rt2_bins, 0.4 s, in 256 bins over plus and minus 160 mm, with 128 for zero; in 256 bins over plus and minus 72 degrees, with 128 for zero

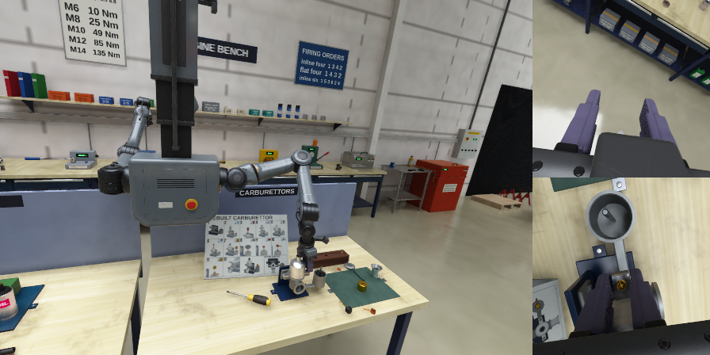R -150 -578 146, 1 -18 -98, -100 -7 0, 22. L 778 269 665, 73 19 -66, 36 -92 14, 47. Base. Camera -1030 -73 841, 92 -28 -27, -26 -96 9

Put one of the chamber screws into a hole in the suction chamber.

0 129 126 136 128 128 128 194 128 128 128 128 128 128 128 128 128 128
